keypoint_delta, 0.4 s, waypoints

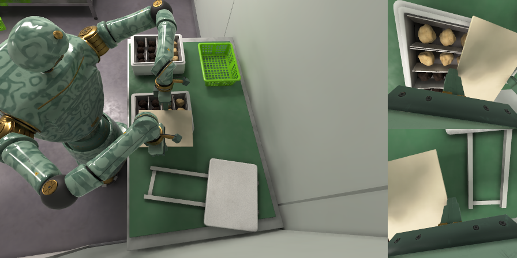R -46 796 269, 24 97 0, 5 -1 -100, 0. L -52 793 456, 1 98 -20, 5 -20 -98, 0. Base. Camera 921, 8 91 41, 100 -9 0

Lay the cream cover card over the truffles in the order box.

R489500582497499508500500508 L477500577504499495501501503 B500500500
